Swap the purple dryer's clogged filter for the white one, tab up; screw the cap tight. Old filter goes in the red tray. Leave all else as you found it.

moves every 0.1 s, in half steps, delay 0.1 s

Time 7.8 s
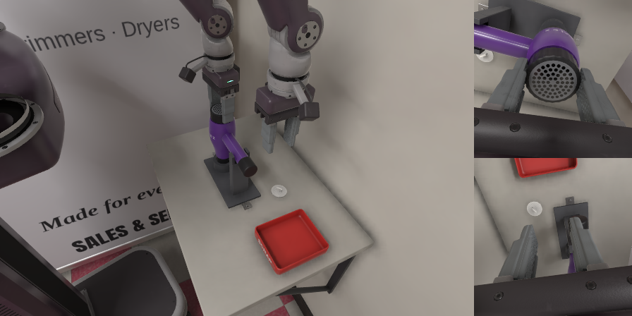C545 R520593358500600500410500456040e481480342 L490605399501600500440500580058e439498397

L496504501500384500500
L496504501500384500500
L496504501501384502500
L496504501501384502500
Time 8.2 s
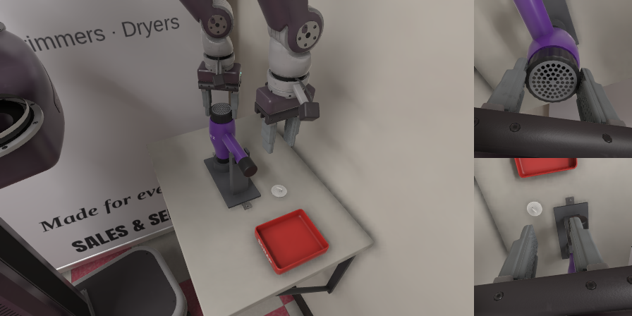C545 R520593358500600500410500456040e481480342 L490604399501600500400501505058e439498397

L496504500500384500500
L494504500500384500500
L496504500500388500500
Re500504500 L496504500500402500500e507500502
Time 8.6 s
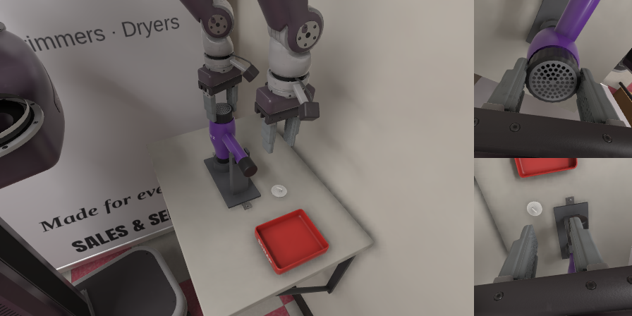C545 R520593358500600500410500456040e481480342 L490604399501600500433500426058e439498397

L496504500500424500514
L496504500500456500500
hold
hold
